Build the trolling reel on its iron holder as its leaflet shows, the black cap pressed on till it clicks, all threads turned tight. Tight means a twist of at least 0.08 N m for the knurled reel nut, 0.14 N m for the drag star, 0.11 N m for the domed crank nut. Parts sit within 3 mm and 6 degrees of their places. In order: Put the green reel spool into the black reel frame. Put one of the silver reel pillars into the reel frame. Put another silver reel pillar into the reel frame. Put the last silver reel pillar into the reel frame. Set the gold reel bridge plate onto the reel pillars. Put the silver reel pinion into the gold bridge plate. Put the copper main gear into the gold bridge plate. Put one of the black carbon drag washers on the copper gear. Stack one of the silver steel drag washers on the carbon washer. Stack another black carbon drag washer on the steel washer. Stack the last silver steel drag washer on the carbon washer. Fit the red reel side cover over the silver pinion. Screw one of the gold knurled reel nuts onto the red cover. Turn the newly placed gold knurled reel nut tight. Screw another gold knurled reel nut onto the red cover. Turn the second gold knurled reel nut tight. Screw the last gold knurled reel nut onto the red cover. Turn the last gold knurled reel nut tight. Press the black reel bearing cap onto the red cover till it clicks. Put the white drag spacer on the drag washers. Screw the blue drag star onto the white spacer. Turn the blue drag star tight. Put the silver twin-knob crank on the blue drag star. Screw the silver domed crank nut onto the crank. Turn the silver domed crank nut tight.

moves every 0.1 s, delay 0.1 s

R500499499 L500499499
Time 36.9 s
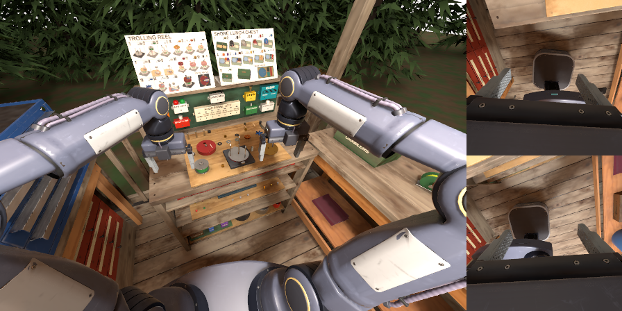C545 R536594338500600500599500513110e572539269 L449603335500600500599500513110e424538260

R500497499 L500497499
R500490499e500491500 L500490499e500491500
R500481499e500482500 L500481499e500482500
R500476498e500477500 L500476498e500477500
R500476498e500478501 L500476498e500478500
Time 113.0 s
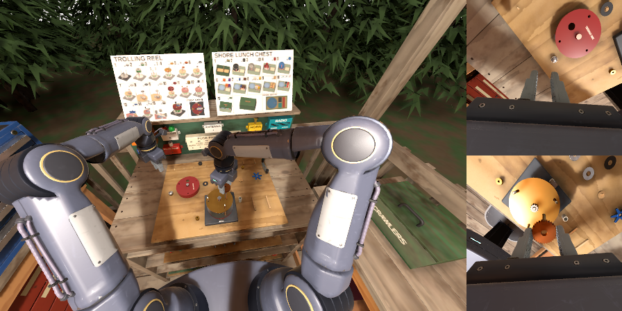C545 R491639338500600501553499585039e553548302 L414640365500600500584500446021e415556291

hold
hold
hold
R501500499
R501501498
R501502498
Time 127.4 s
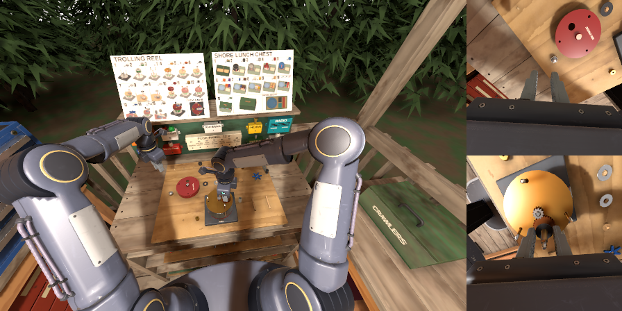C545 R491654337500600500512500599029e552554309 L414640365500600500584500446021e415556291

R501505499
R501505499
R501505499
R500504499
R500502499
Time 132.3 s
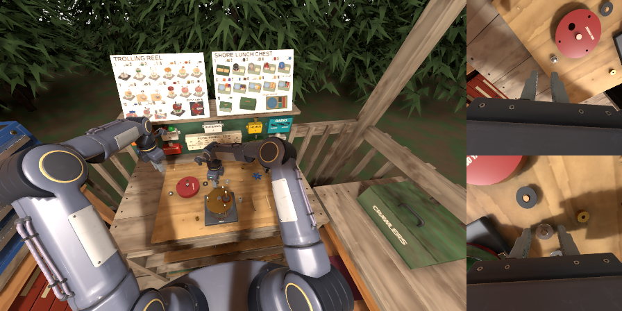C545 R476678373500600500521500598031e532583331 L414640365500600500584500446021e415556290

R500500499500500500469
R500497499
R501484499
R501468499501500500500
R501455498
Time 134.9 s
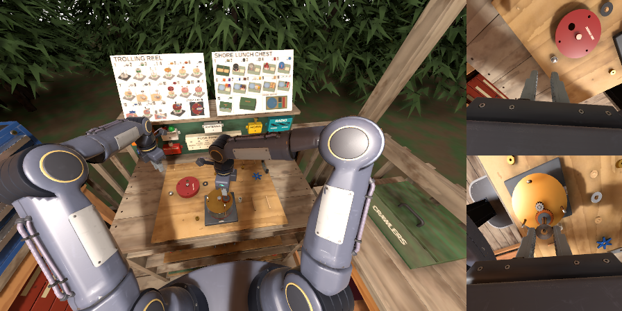C545 R491642337500600500513500599028e554550304 L414640365500600500584500446021e415556291

R500505499
R500504499
R500503499
R501501499
R502500499
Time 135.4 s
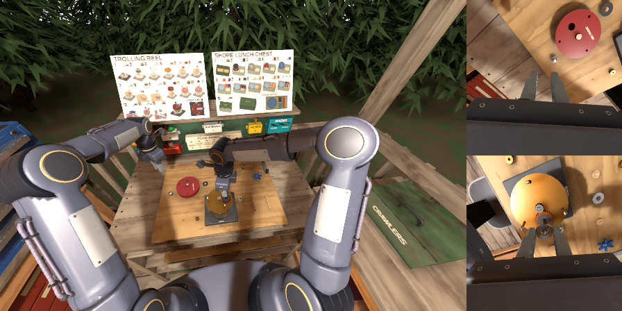C545 R491644337500600500513500599028e553551305 L414640365500600500584500446021e415556291

R501500499
R500501499
hold
R502500499
R502501499
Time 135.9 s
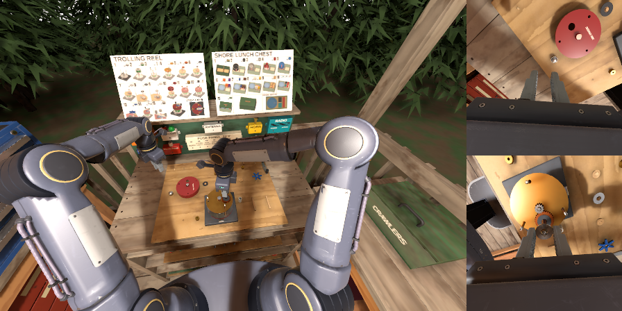C545 R491645337500600500513500599028e553551305 L414640365500600500584500446021e415556291

R500502499
R500504499
R500505499
R501505499
R501504499
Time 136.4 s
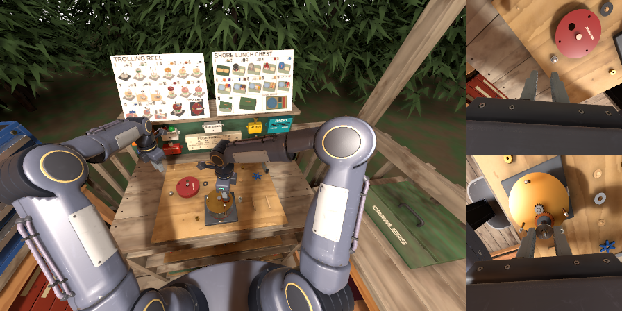C545 R491647337500600500513500599028e553552306 L414640365500600500584500446021e415556291

R500504499
R500505499
R500505499
R501505499
R501504499
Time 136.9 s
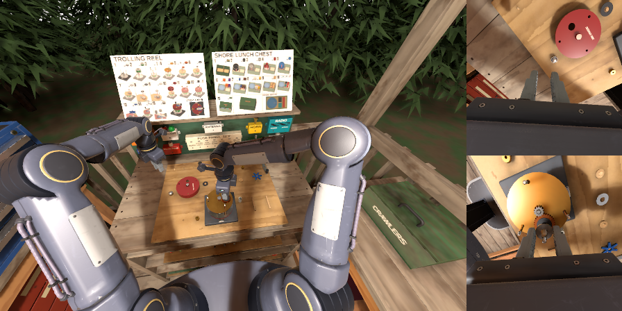C545 R491650337500600500513500599028e552552307 L414640365500600500584500446021e415556291

R501505499
R500505499
R500505499
R501505499
R501505499
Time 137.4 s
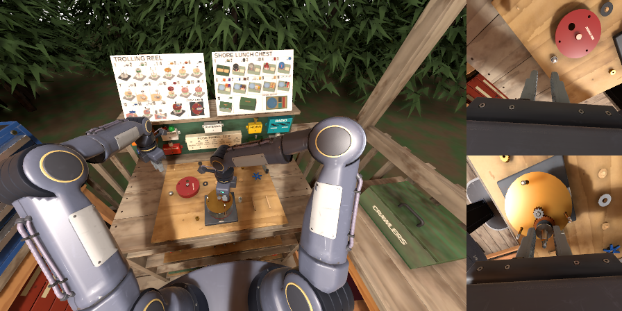C545 R491652337500600500513500599028e551553309 L414640365500600500584500446021e415556291

R501505499
R500504499
R500504499
R501504499
R501505499
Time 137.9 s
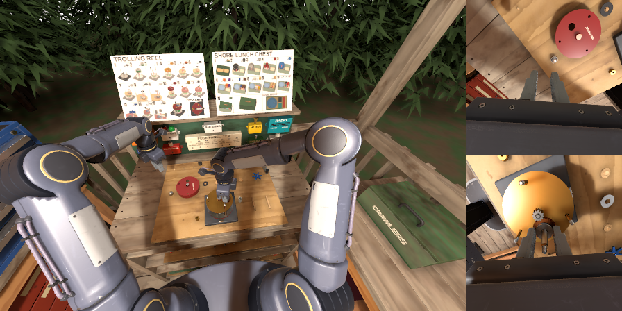C545 R491655337500600500513500599028e551554310 L414640365500600500584500446021e415556291

R501504499
R500502499
hold
hold
R500501499500500501510 L501499499500500500523
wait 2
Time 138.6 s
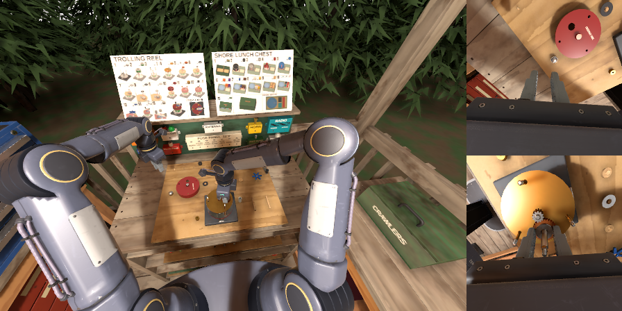C545 R491656338500600500513500599028e551554310 L414640365500600500584500446021e415556291

hold
L500499499
R501499499
R501494499
R501481499
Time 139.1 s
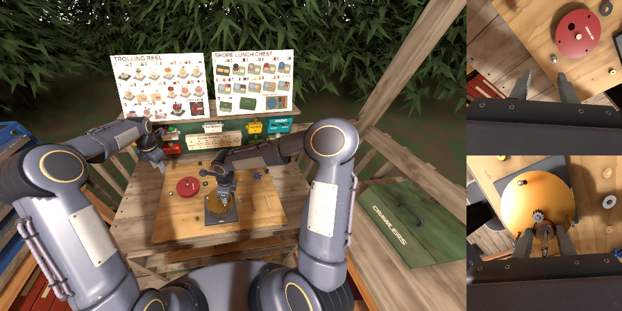C545 R491656337500600500513500599038e551554310 L414640365500600500584500446044e415556291

R501466500 L505501499
R502454501 L517507501500502500500
R506452505500502500500 L531514503500505500500
R515460516500507500500e513495490 L542520505500507500500
R525475527500512500500 L546522505500507500500
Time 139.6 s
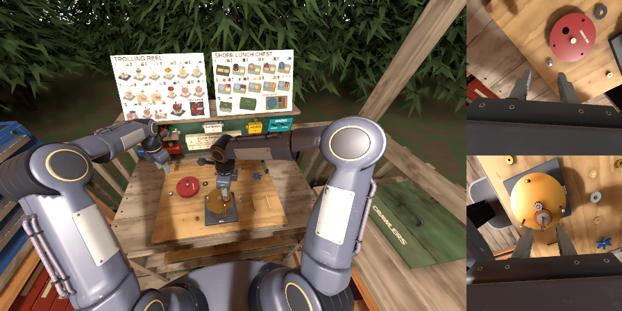C545 R492637339499600501515500599038e557549302 L422644366500600500582500442044e418557294

R532491536500515500500 L549523506500508500500
R535502539500516499500 L550523506501508500500
R536508540500516499500 L549523506501508500500
R535508539500516500500 L546522505500507500500
R534508538500516500500 L542522505500507500500
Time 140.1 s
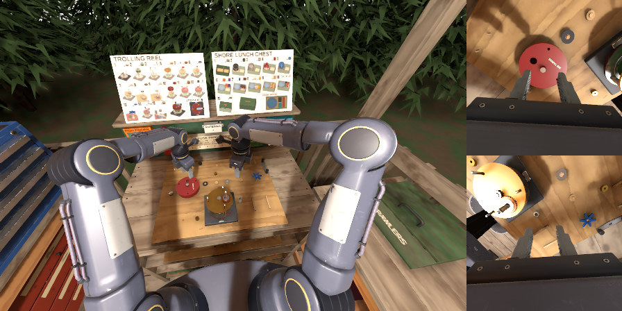C545 R509635359500600500542500591038e561552305 L448656370500600500573500431044e429563303

R534508537501516500500 L535522504500506500500
R533508536501516500500 L524520502
R527507531501513500500 L512514500501502499500
R520505523500510499500 L504507499
R512502514500507499500
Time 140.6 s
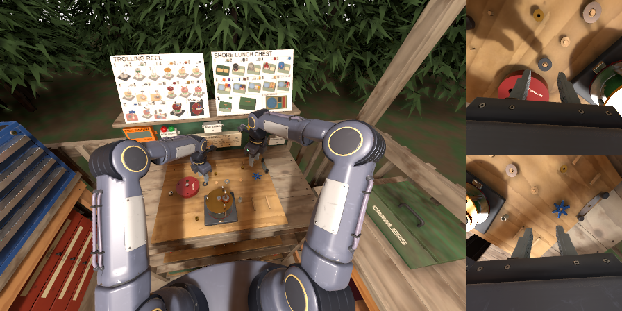C545 R525639377500600500564500577038e562558312 L461666371500600500567500426044e434568309

R506500506
R502500501 L500499499
hold
hold
hold
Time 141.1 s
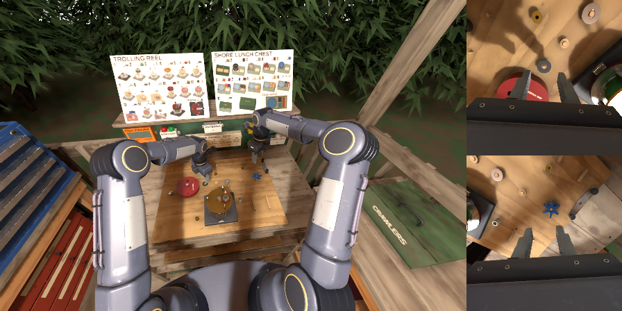C545 R528640380500600500567500574038e563559313 L461667371500600500567500426044e434568309

hold
R498499498
hold
hold
hold
L499508499
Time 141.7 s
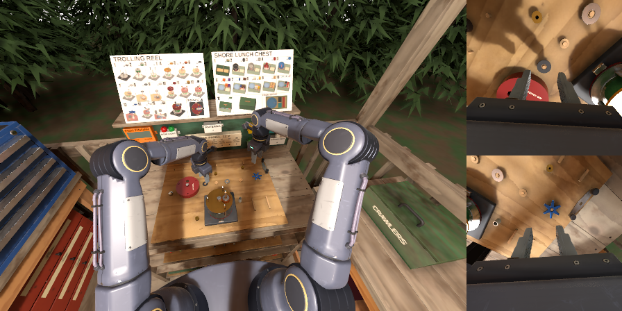C545 R528640380500600500567500574038e562559313 L461667371500600500567500426044e434568309

L499517499
L499522499
L500521499
L500516499
L500510498
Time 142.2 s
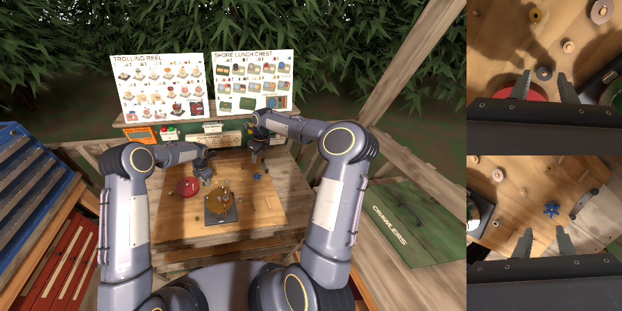C545 R528640380500600500567500574038e562559313 L461676371500600500567500426044e435572312

L500504499
L499501499
hold
hold
L500499499500500501460
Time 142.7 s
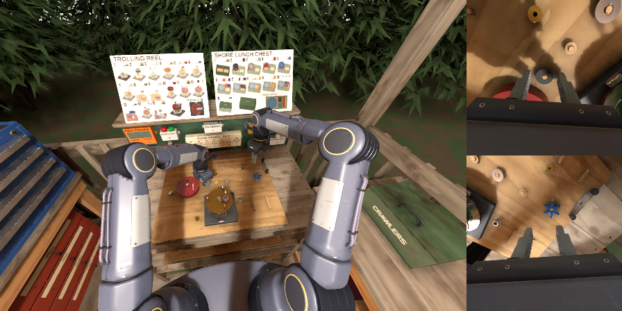C545 R528640380500600500567500574038e562559313 L461678371500600500567500426044e435573313

L500499499500500501460
L500499499500500500460
L500499499
L500499499500500500460
L500499499500500500470
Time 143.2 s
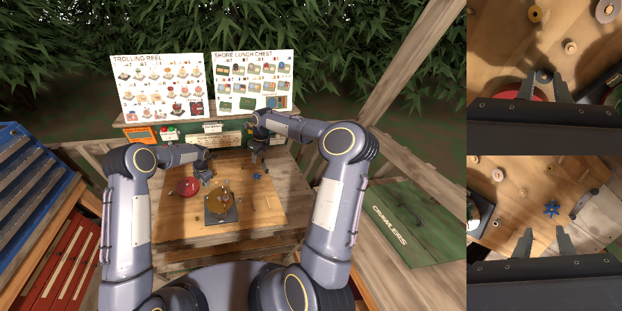C545 R528640380500600500567500574038e562559313 L461678371500600500567500426029e435573313

L500497499
L502484497
L505468493500501500500
L512457486500504500500
L518455478500506500500
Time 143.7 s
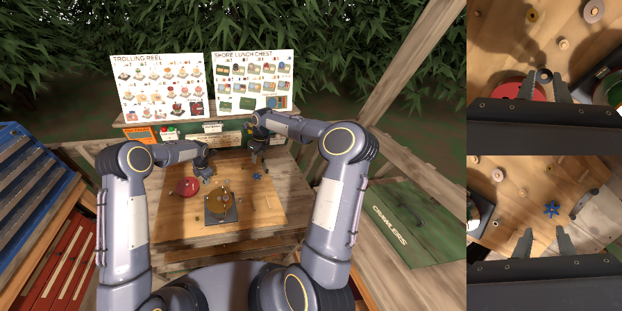C545 R528640380500600500567500574038e562559313 L463667369500600500566500425029e435566308

L524458471499508500500
L528460468499509500500
L528463467500510500500
L529463466500510500500
L529464465499510500500
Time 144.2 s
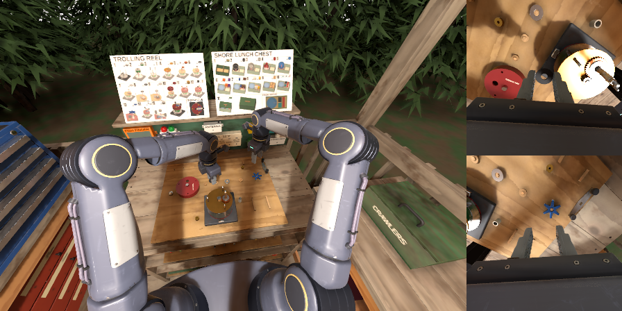C545 R528640380500600500567500574038e562559313 L477646353500600501552501415029e437553294

L529466466499510500500
L527477468500509500500
L526489470500508500500
L517504480500505500500
L507512491500503500500
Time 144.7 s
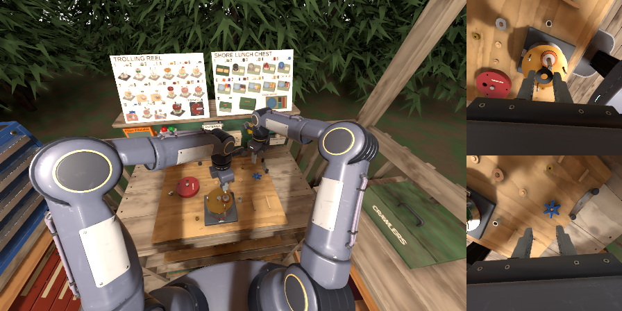C545 R527640380500600500567500574038e562559313 L490637338499600501539501408029e440547287

R499499499 L500511497
L499504499
hold
hold
hold
hold
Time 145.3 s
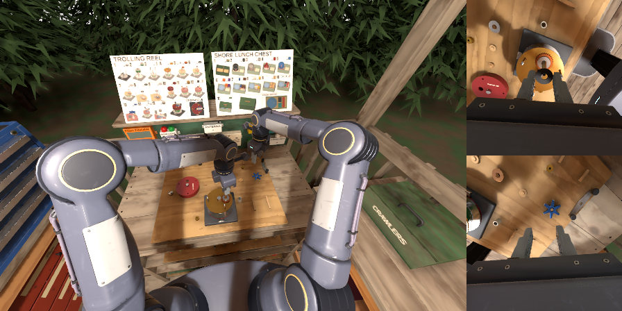C545 R527640380500600500567500574038e562559313 L490640337499600500538501408029e440547288

hold
L499500499
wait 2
L499499499
hold
L499500499
L500502499500500499500
L500503499
L500504498
L499505498
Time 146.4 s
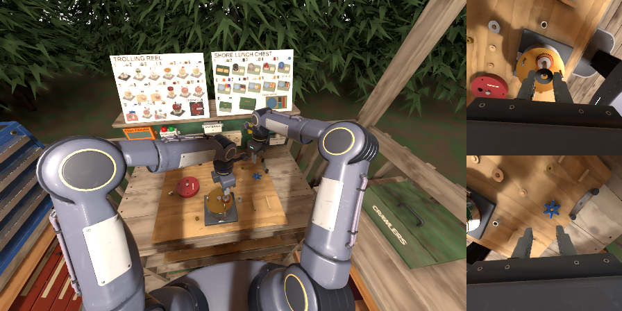C545 R527640380500600500567500574038e562559313 L490641338500600500538500408029e440548288

L499506499
L500505499
L501503499
L500502499
L499501499
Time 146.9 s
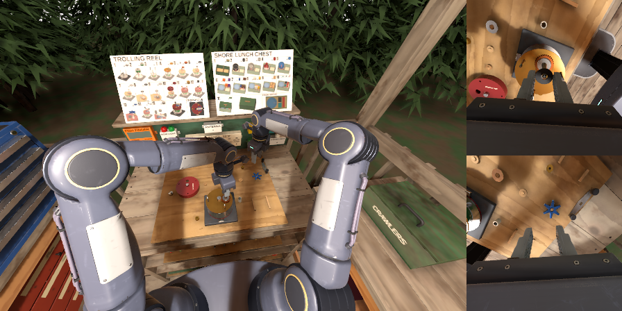C545 R527640380500600500567500574038e562559313 L490644337500600500538500408029e440548289

hold
L500500499
hold
L499500499
L498501499
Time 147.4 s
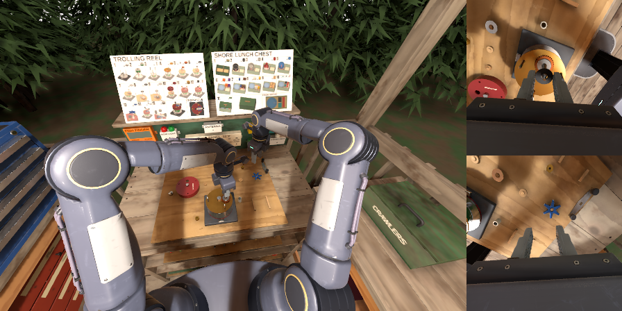C545 R527640380500600500567500574038e562559313 L490644338500600500538500408029e440548289

L499502499
L500503499
L500504499
L500505498
L499505498
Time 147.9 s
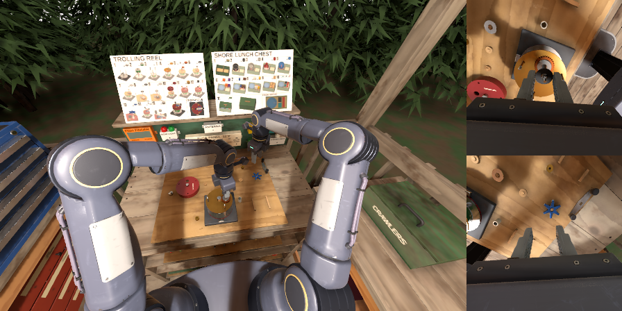C545 R527640380500600500567500574038e562559313 L490646337500600500538500408029e441549290

L499505499
L500505499
L500506499
L499505499
L499505499
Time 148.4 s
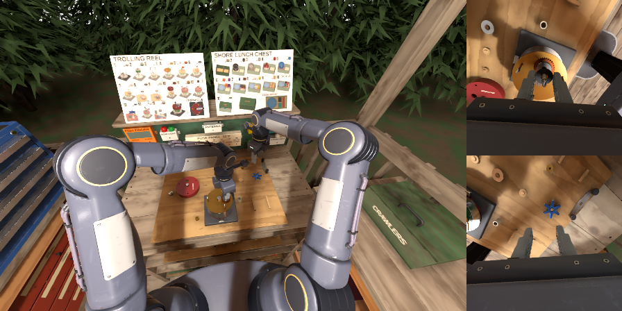C545 R527640380500600500567500574038e562559313 L490650337500600500538500408029e441550291

L500505499
L500505499
L499505499
L499505499
L499505499
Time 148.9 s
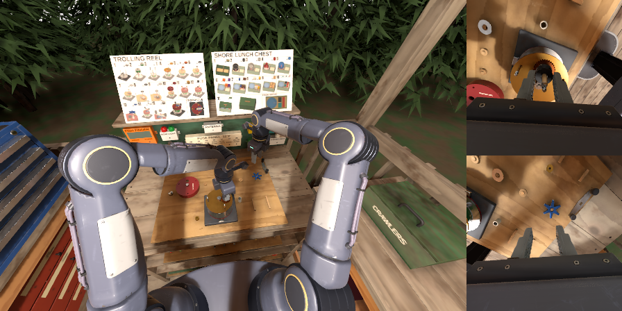C545 R527640380500600500567500574038e562559313 L490652337500600500538500408029e442551293

L500505499
L500505499
L500505499
L499505499
L499504498
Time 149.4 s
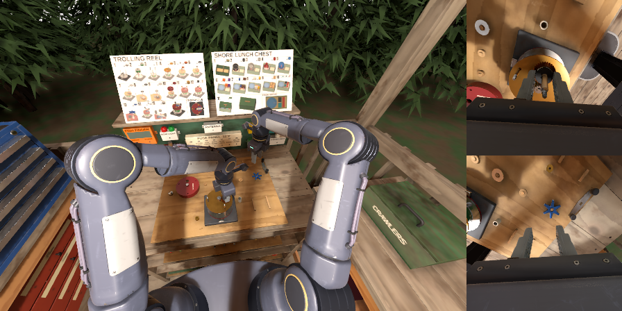C545 R527640380500600500567500574038e562559313 L490656338500600500538500408029e443552294

hold
hold
R500499499500500500506 L500501499499500500510
L500501499499500500509
hold
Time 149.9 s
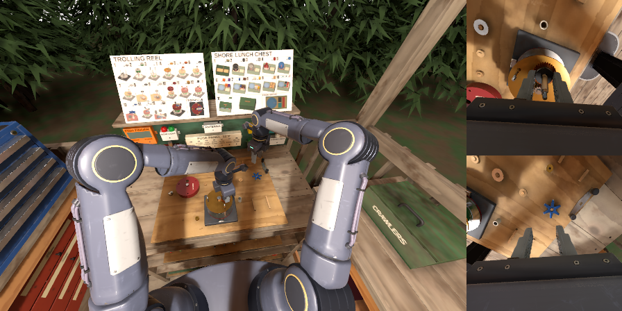C545 R528640380500600500567500574038e562559313 L490656338500600500538500408029e443552294

hold
hold
hold
L499496498
L499483498
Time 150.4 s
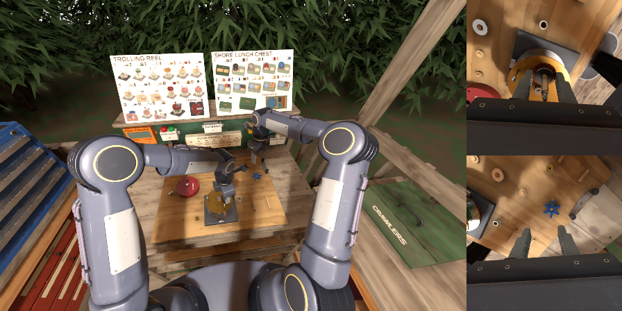C545 R528640380500600500567500574044e562559313 L490656337500600499538499408038e443552294

L499467499
L498453500501499500500
L493448502500496500500
L478459507500488500500
R497501499 L462474513500479500500
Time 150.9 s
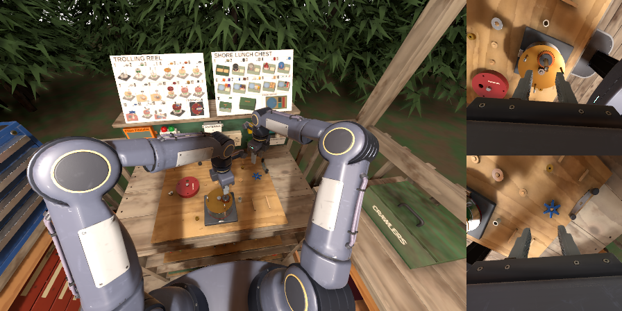C545 R527639380500600500567500574044e562559313 L486634339500600500546500411038e437546285

R485508497 L451490517500474500500
R472516495 L447501518500472500500
R461523494 L446507519500471500500
R455527493 L446508519500471501500
R453529492 L447507518500472501500
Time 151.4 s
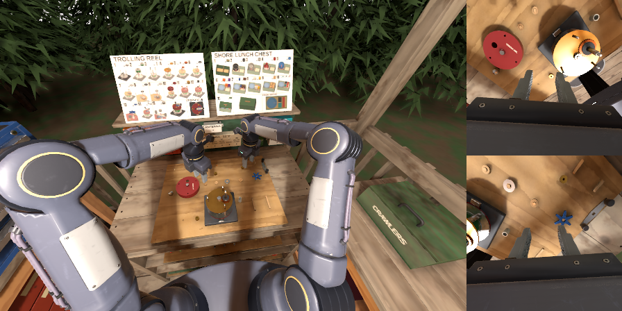C545 R513649378500600500567500574044e555563318 L459634349500600500583500444038e429546283

R453529492e474517517 L447507518500471500500
R456528493501500501500 L448507518500471500500
R461528494 L447507519500472500500
R474524495 L450506518500473500500
R486517497 L455506515500476501500
